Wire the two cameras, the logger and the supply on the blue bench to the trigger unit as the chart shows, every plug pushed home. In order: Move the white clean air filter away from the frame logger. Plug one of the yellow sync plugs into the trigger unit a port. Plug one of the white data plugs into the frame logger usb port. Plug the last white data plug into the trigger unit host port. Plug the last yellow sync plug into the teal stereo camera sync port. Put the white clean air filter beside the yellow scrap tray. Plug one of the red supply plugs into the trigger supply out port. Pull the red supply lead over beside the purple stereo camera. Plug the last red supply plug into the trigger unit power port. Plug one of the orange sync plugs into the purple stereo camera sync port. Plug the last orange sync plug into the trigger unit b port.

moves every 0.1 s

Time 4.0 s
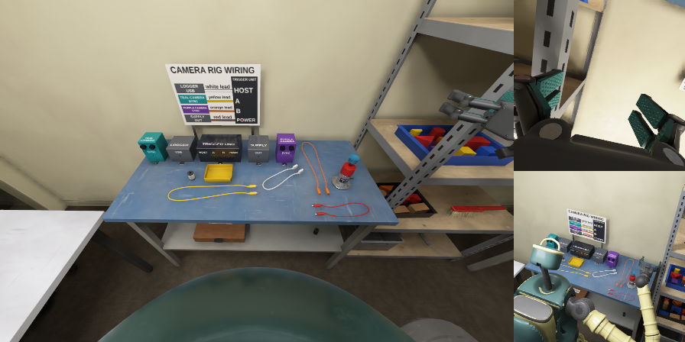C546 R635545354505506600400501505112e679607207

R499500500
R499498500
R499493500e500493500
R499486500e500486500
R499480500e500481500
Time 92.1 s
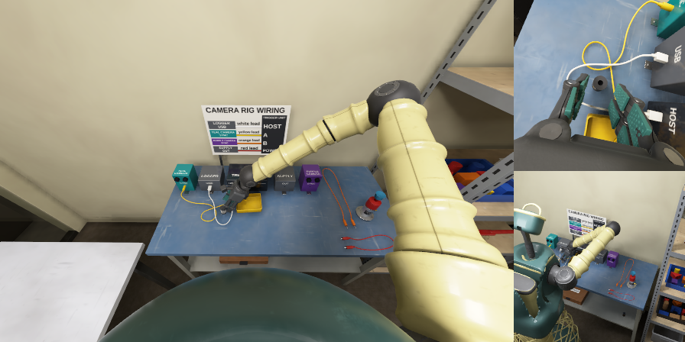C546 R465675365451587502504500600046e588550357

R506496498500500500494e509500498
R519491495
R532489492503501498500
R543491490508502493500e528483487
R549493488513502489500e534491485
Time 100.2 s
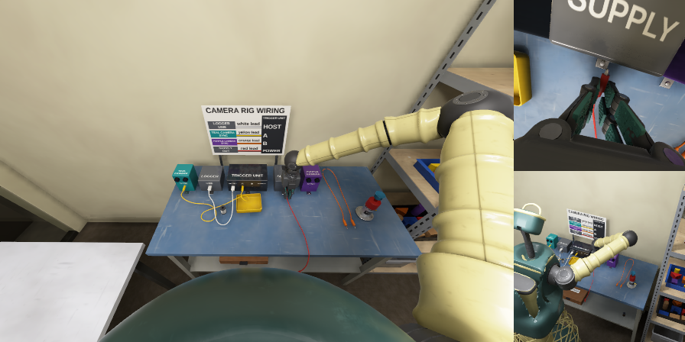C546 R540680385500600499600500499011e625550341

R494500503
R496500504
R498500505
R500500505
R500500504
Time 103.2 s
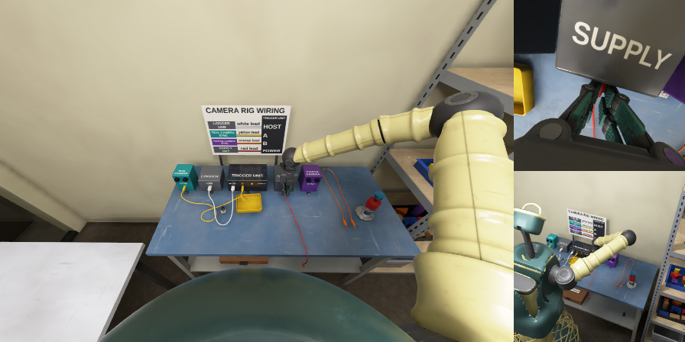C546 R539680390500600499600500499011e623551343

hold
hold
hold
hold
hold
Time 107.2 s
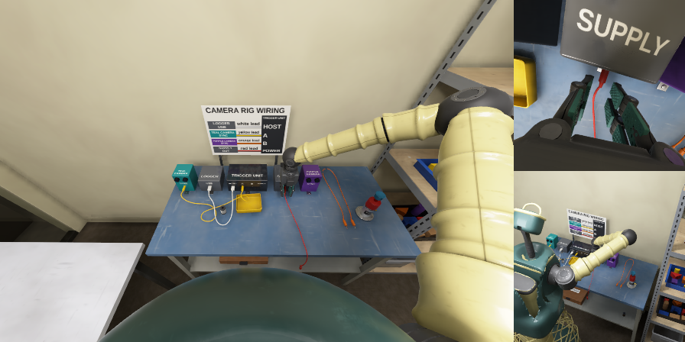C546 R539677385501600499600499499032e624547340

R508479458517499502500e529477473
R509485457521498502500e523477475
R508491461521497501500e515483482
R507494464519497501500e521500483
R508495459507497500500
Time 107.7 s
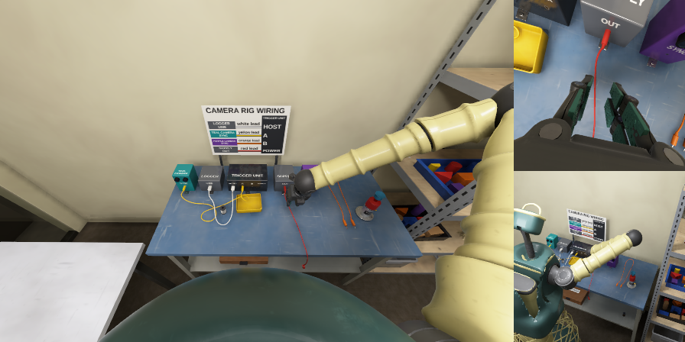C546 R544669364497594534600502503032e637538329

R512498449492497498500
R514501446480497497500
R512505446475497496500
R512512448481497497500
R513521452492497499500e511516497
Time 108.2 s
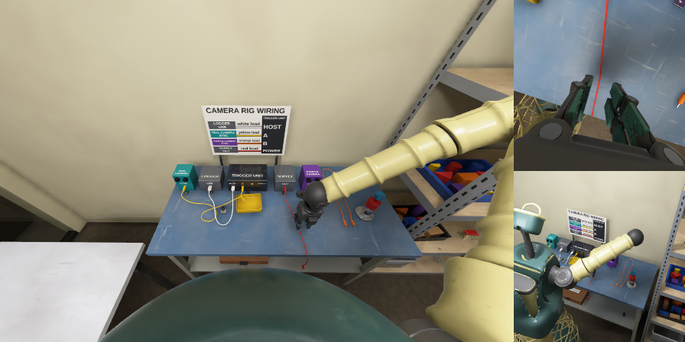C546 R551671336500600508600500509032e640532324

R512525461498497500500e515528498
R506523475500499500500
R501515488
R498506496
hold
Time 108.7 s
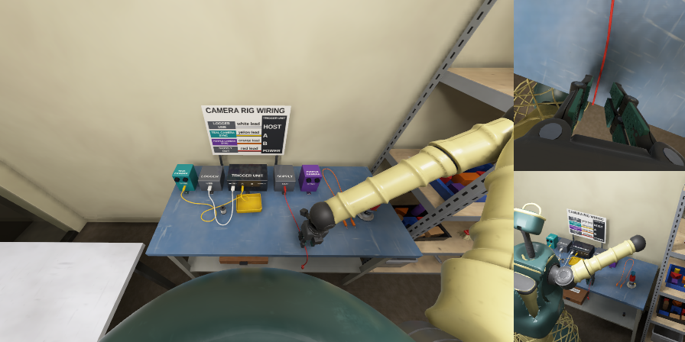C546 R553681324499600507599500511032e644543324

hold
hold
hold
hold
hold
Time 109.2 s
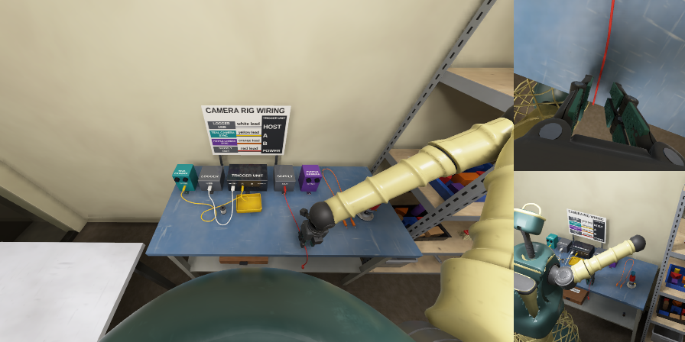C546 R553681324499600507599500511032e643543325

hold
R499507500500500500488
R498514500
R498518499
R498517500
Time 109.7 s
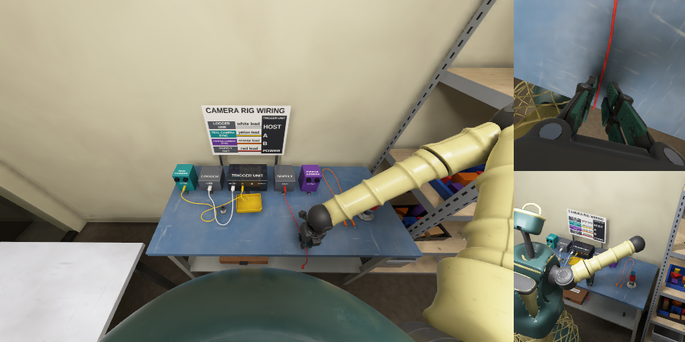C546 R553686324500600507599500511020e642547327

R499513500
R499507500
R500503499
R500501500
hold
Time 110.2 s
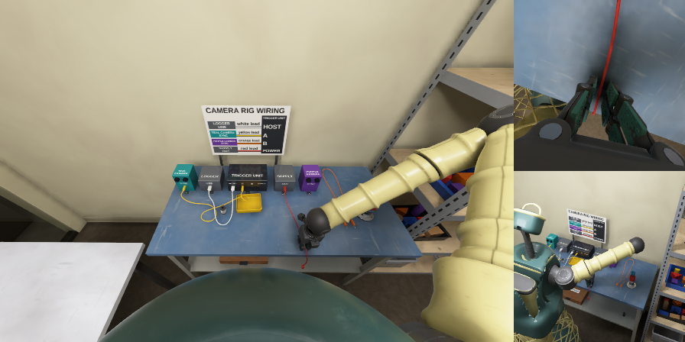C546 R552690324499600507599500511020e641551329

hold
R499500500500500500480
hold
hold
hold
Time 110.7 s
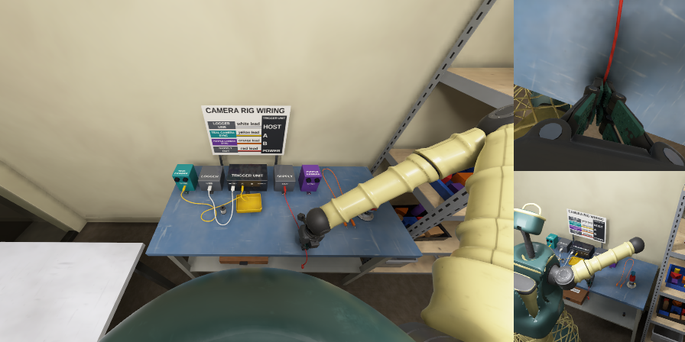C546 R552690324499600507599500511002e641551329

hold
hold
R500498501
R500492506
R501484512
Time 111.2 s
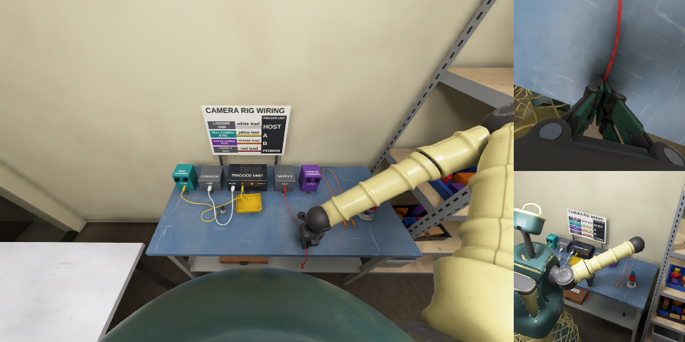C546 R552688326499600507599500511002e641550328

R504477518501499500500
R507473522502499500500
R511477526504498501500
R513484531506496502500
R514490534508495502500
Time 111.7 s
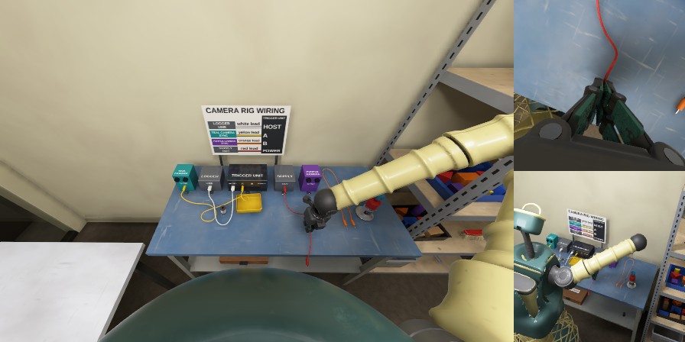C546 R558676340496599514599501516002e645537320

R514494536509495502500
R514499536509495502500
R514503536509495502500
R514506535509495502500
R514509535510496502500
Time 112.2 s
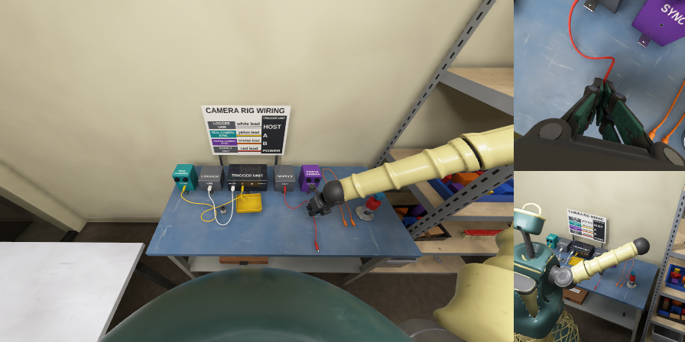C546 R566677360491595529597502525002e652538313

R513511535510496502500
R513513534510495501500
R512514533508496501500
R512514531506498501500
R510512525
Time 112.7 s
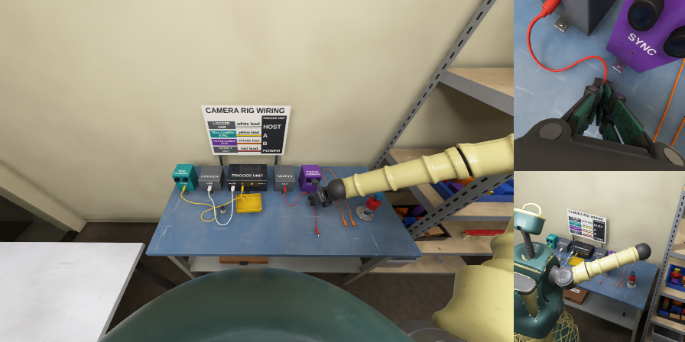C546 R573684377487590541595500531002e655547312

R506509518
R503504510
hold
hold
hold
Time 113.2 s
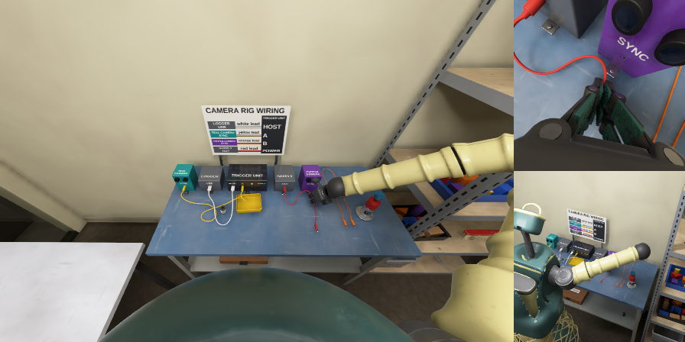C546 R574686381487590541595500531002e654548314

R499500499500499500500
hold
hold
hold
hold
hold
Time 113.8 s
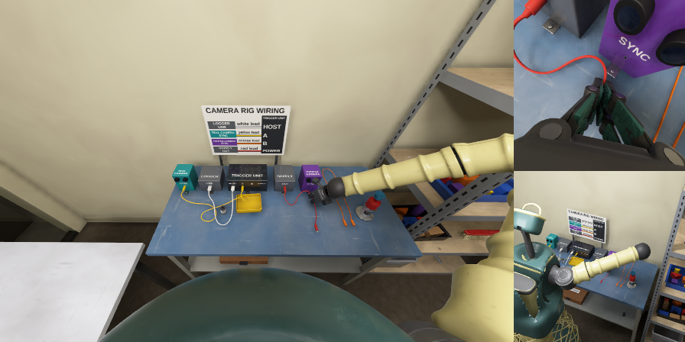C546 R574686381486590541595500532002e654548314

hold
R499500500500500500514
hold
hold
R500499500
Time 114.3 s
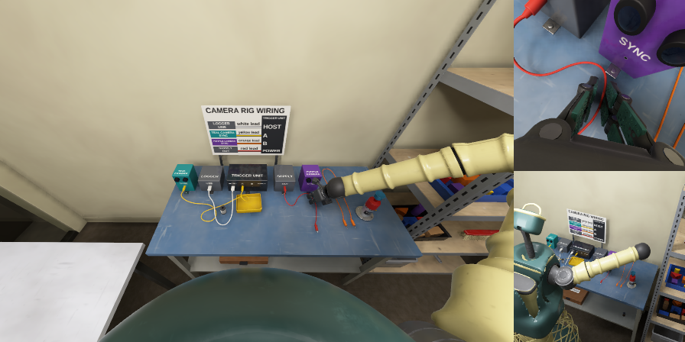C546 R574686381486590541595500532017e654548314

hold
hold
R499497499500500500523
R499485497499500499500
R499474495497498498500
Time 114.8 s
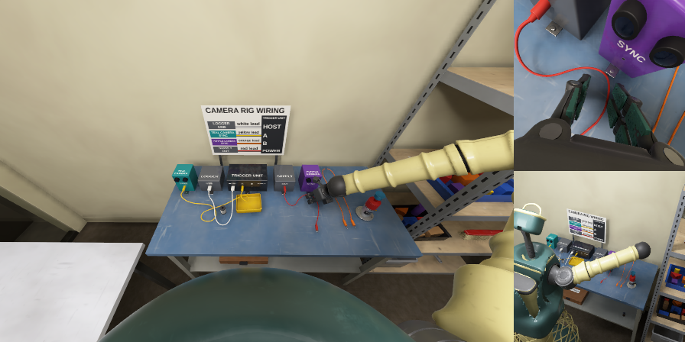C546 R574682380487591540595500533040e654546313

R499476493492493494500e476456509
R499484492486488490500e464456519
R498490493483485489500e462463522
R499493493484481490500e463470520
R499493492485478491500e469478517
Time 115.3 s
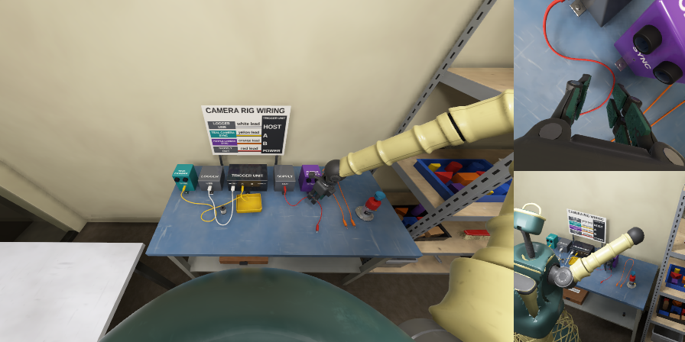C546 R574675376495599514582496558040e639526320

R499494490487474492500e474484514
R498494489489469494500e486493508
R498496488493467496500e499500501
R499496488497466498500e506502496
R499497488499465499500e509502494
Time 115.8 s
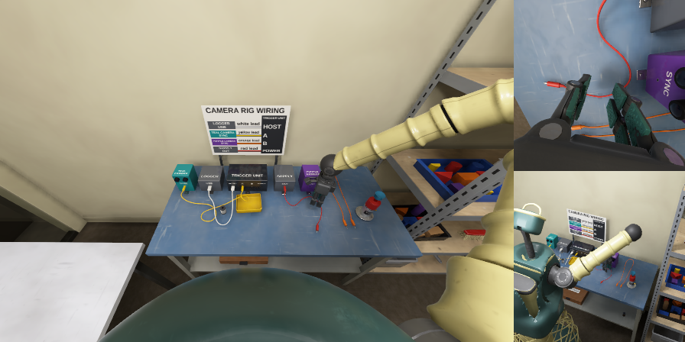C546 R573673370500600500535500594040e634522323

R498498488500466500500
R498499487500466500500
R498499487500466500500e506501495
R498499487499466500500e507502495
R499500488500466500500e505502496
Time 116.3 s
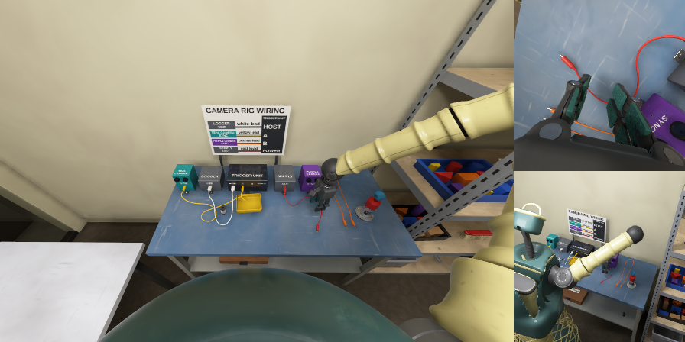C546 R573672363500600500472500596040e638523320

R498500488500466500500e505501496
R498500487500466500500e504500496
R498500487500466500500e503500497
R498501487500466500500e502500498
R498502488500466500500e501499498
